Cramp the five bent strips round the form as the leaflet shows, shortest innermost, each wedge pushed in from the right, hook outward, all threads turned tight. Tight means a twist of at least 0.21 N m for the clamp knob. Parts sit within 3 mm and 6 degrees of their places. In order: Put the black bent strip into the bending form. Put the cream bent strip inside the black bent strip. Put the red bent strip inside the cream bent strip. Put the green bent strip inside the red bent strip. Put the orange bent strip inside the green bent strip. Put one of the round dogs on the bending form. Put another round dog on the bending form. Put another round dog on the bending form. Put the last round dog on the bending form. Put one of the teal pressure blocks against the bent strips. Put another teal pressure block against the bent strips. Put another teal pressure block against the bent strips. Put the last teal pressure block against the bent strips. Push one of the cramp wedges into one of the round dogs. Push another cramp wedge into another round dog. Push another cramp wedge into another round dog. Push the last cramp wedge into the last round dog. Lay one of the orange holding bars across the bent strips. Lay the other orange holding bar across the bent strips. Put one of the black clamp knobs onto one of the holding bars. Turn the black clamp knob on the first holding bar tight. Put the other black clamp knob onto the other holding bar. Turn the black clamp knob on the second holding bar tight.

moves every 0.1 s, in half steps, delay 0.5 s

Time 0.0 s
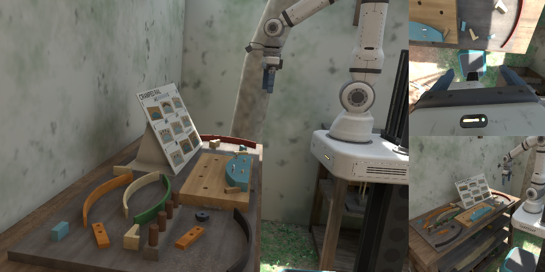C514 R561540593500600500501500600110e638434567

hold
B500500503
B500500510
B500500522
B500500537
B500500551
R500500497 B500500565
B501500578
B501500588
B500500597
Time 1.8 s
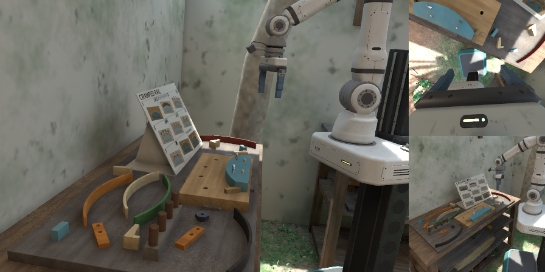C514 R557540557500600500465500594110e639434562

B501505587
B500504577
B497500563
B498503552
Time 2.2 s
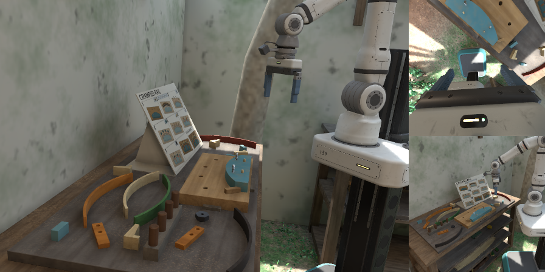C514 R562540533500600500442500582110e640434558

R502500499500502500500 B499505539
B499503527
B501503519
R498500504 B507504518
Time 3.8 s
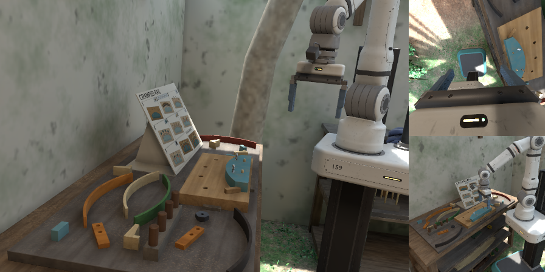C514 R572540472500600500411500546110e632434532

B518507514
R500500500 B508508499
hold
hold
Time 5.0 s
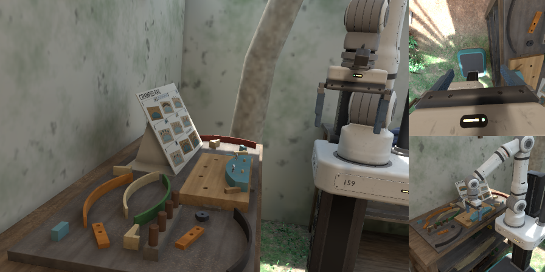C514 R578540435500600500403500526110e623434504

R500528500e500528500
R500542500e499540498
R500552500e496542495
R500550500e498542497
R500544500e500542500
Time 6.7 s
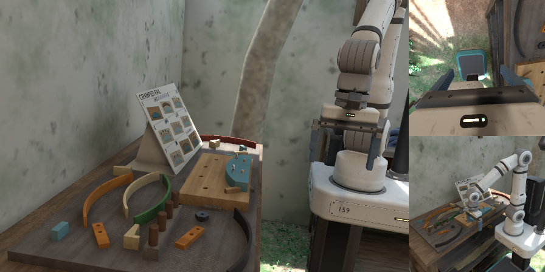C514 R578560435500600500403500526110e623455504

R436514486500496500460
R413532479500494500460
R399544477500494500460
R393550476500494500460
R393552476500494500460
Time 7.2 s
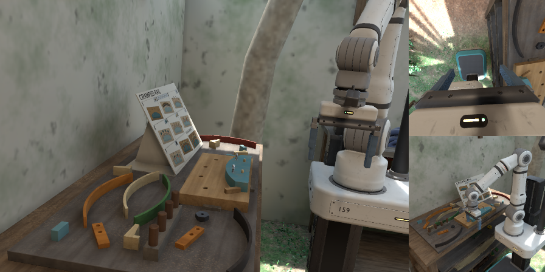C514 R576558435500600500403500526103e623455503

R403552479500494503466
R413554482500494503500
R433566486500492503500
R451580489
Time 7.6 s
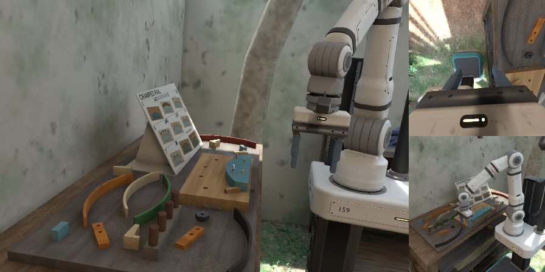C514 R559564431501600500403501522067e612456491

R472582494500496500500
R486572495500496500500
R496554498
R500534500
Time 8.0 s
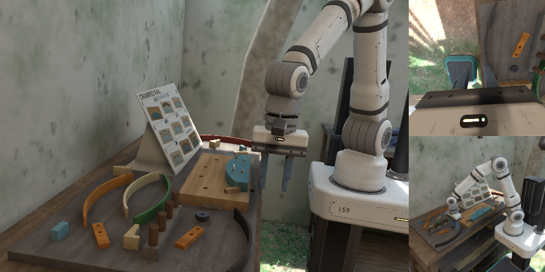C514 R539575427501600500402501518031e595462478

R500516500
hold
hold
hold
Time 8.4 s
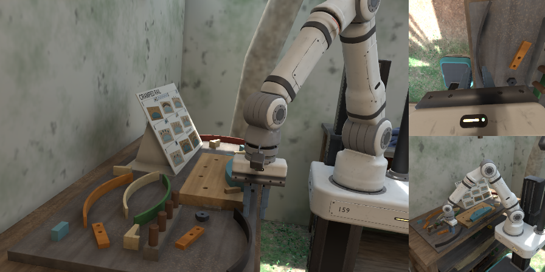C514 R532592425501600500401501514024e584469470

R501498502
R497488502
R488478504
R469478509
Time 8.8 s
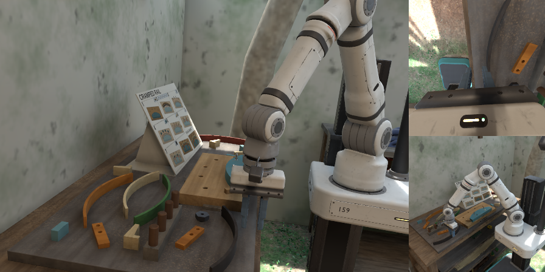C514 R531597425500600500401500514024e581471468

R451488512
R449502512
R457510510
R475518507
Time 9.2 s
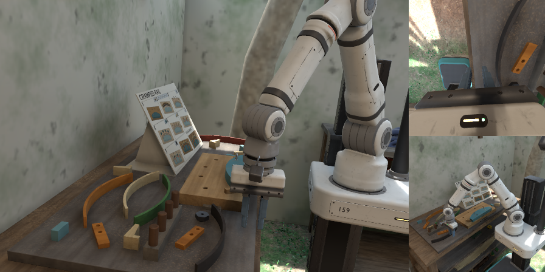C514 R531596425500600500401500514024e582471469

R490520503
R498514501
R500504500
hold
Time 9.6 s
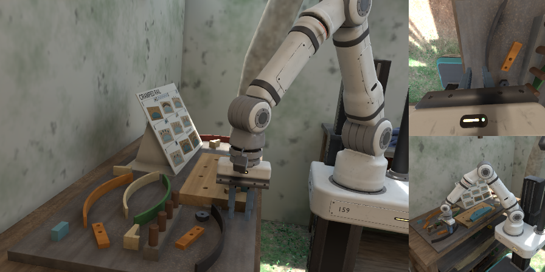C514 R523593427501600500401501514024e578472470

hold
R499488498
R496478501
R490484503
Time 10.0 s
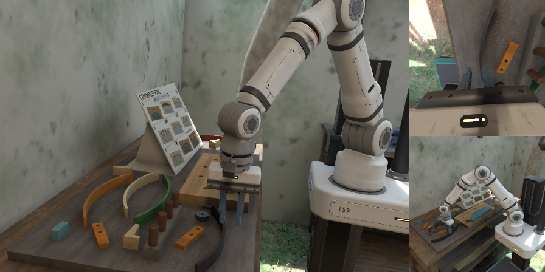C514 R519597428501600500401501514024e575474469

R484500505
R487514503
R494518499
R500512500
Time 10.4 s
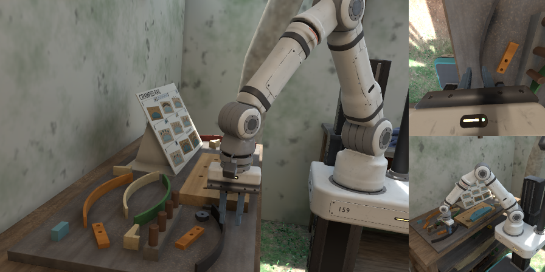C514 R519596428501600500401501514024e575474469

hold
hold
hold
R500512500
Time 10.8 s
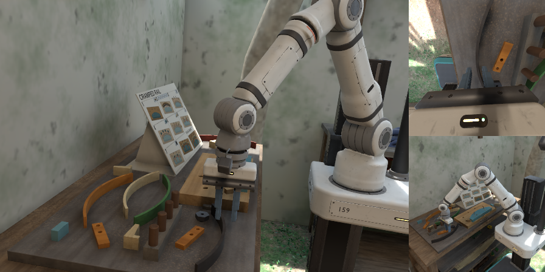C514 R517595429501600500401501514024e574474469

R500526500
R500534500
R500532500
R500526500
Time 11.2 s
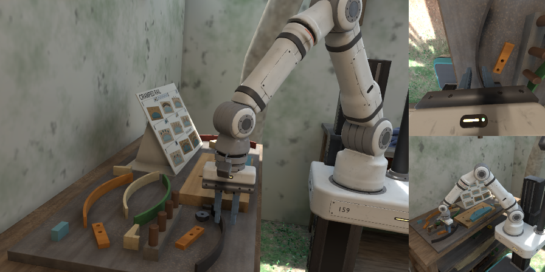C514 R517597429500600500401500514024e574475469

R500518500
R500510500
hold
hold
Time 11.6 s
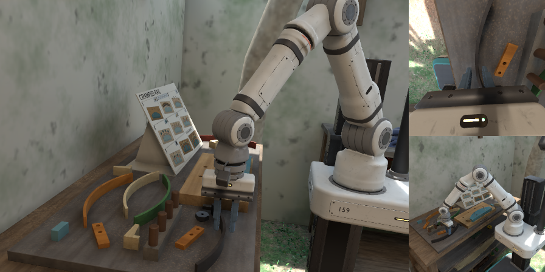C514 R517602429501600500401501514024e572477468

hold
R500498500498500501476
hold
R501500502500500500500
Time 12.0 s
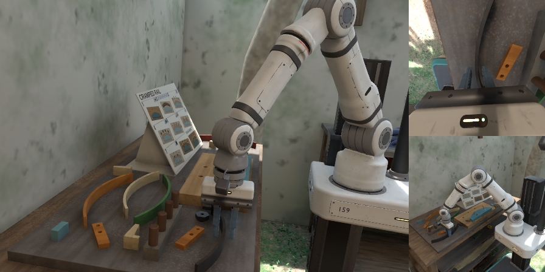C514 R517606429500600500401500514024e570479466

hold
R500500500
hold
R500490500
R500470500
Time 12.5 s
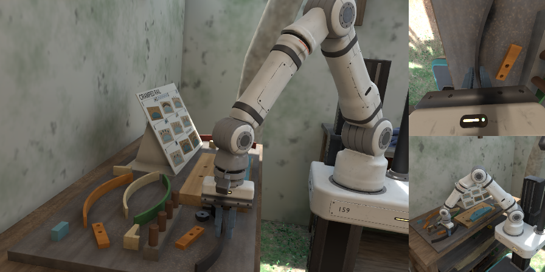C514 R517606429500600499401500514010e570479466

R500442503500504500500
R500416510500512500500
R502408526500530500500
R504418548500552500500
R503438566500570500500
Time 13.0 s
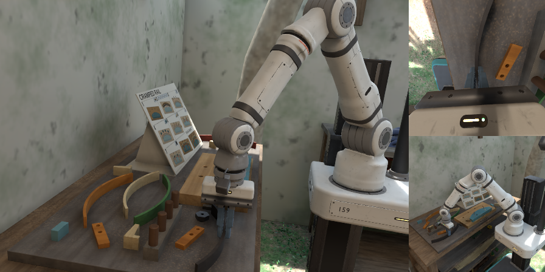C514 R517605429500600500401500514006e570478467

R501462577500580500500
R502480582502584499500
R502488584502584499500
R502490584500584500500
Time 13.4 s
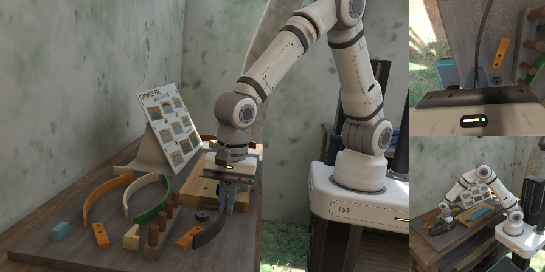C514 R517590431500600499403500524006e577471473

R503492586500584500500
R503494586502584499500
R502496587502584499500
R502496587500584500500
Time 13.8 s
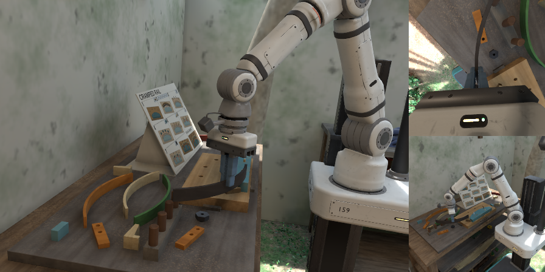C514 R517580446500600499431500572006e584465483

R503496586500584500500
R502496584502584499500
R502498584502584499500
R502498584503584500500
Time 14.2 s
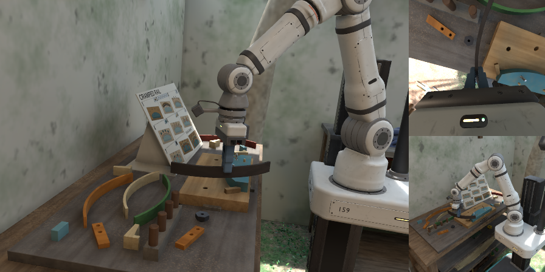C514 R517578465500600499486501599006e587462491

R503498586501584502500
R503500586500584500500
R502502584500584500500
R502510584502580499500
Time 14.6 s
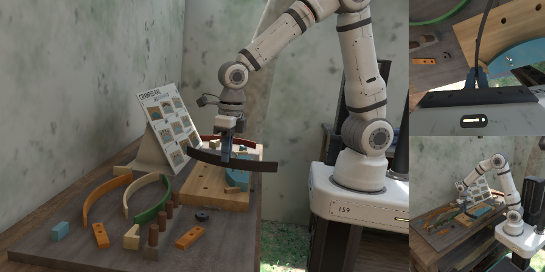C514 R518578483500600499546501589006e590461498

R501524583502576499500
R501542570500562500500
R500560546500540500500
R500560523502520499500
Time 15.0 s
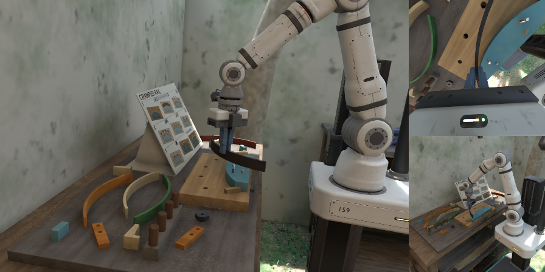C514 R518577502500600499589501545006e592460503

R499546508
R501526502
hold
hold
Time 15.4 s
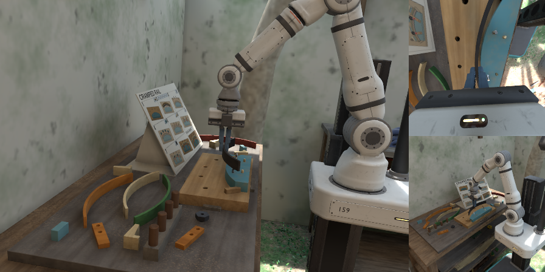C514 R518583519500600499600500492006e588461509

hold
R498500501
R498502501
R493510500
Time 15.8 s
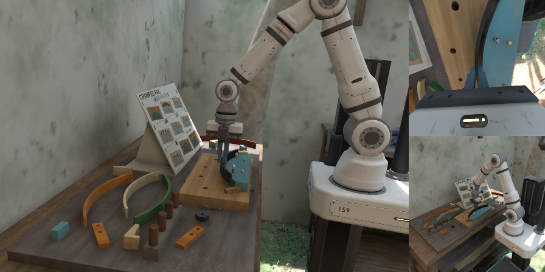C514 R518593522501600499599499483006e581464511

R490518500500500503500
R493524500
R498520501
R500510500
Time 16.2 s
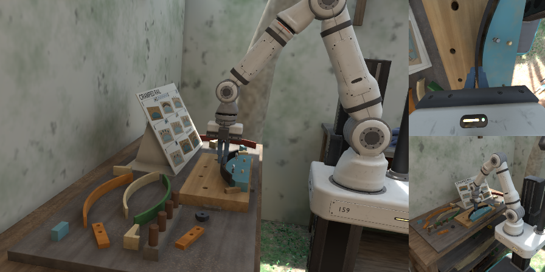C514 R518593522500600499599500483006e580465511

R499504498
hold
hold
R500500500
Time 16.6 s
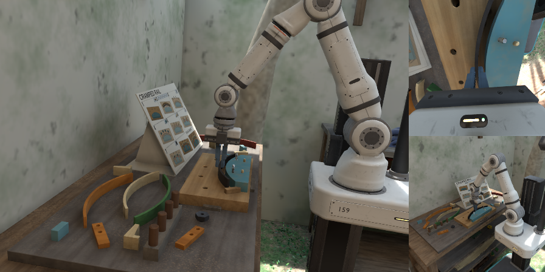C514 R517597522499600499599501483006e578466512

hold
hold
hold
R500500500500500500511
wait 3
R500494500
R500482500
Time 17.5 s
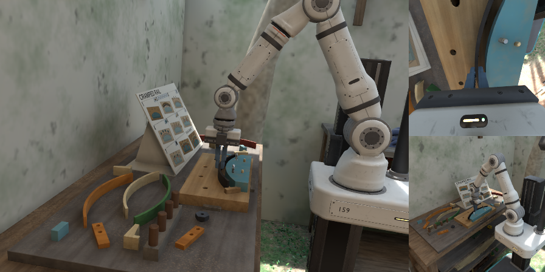C514 R517597522499600499599501483006e577466512

R495470496
R483460491
R463462478
R433472463
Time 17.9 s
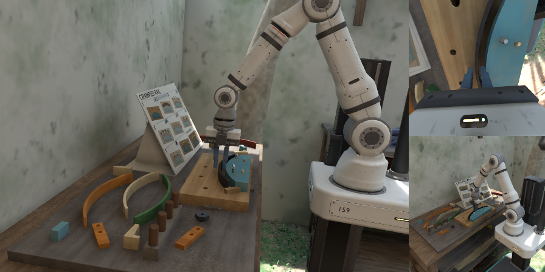C514 R517597522499600499599501483017e577466512

R409484451
R394494445
R391498440
R391500440
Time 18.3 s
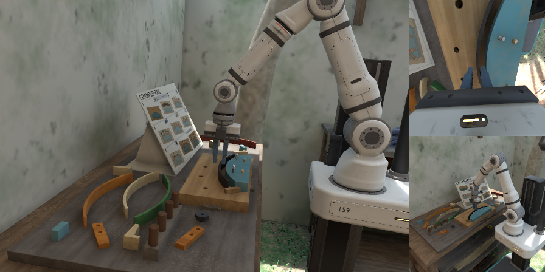C514 R515592521499600499599501483017e580465511

R389500441
R389502441
R389504441
R392506442
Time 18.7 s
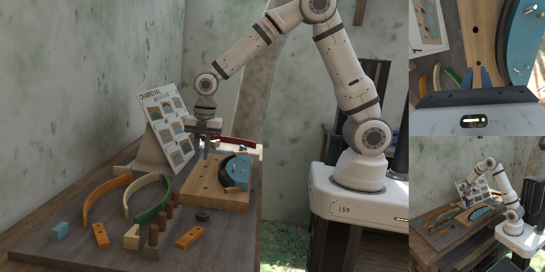C514 R498588512500600500599500483017e571469507

R403512449
R423526459
R448534472
R473534485
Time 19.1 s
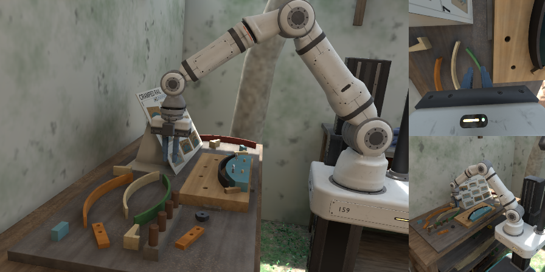C514 R475588499500600500599500483017e556481502

R489524496
R497512500
hold
hold
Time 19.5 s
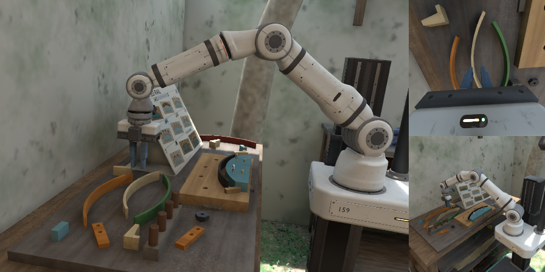C514 R455591488500600500599500483017e542497496

hold
R503514498500500500507
R507528492
R505538494
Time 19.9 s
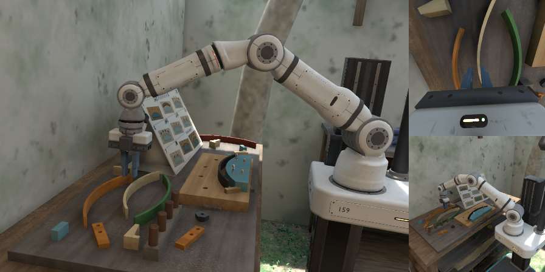C514 R451596486499600499599500483017e538502495

R503536498
R500528500
R500520500
hold
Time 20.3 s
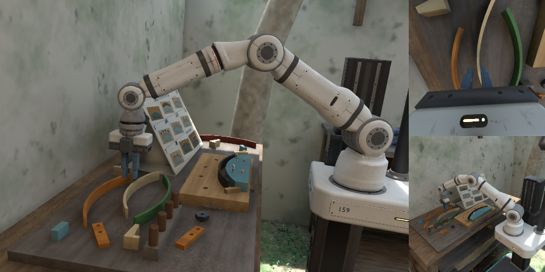C514 R452598485499600499599501483020e538502495

R500504500
hold
hold
R500500500500498500476
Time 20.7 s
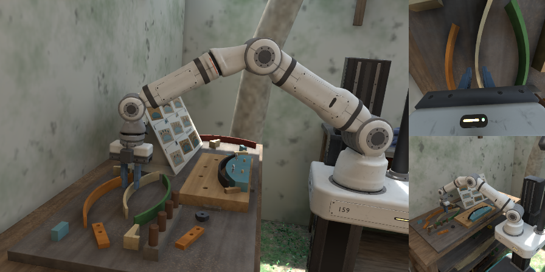C514 R452605485499600499599500483024e537505494

hold
hold
hold
hold
hold
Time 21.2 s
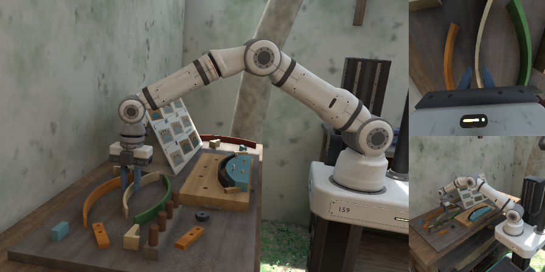C514 R452606485499600499599501484024e536506494

R500488500
R500468500
R504444502
R512426506
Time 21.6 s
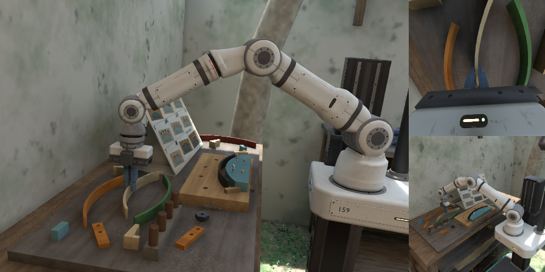C514 R452606485499600499599500484006e536506494

R530424520
R558440536
R583462552
R599478563500502497500
R608488568
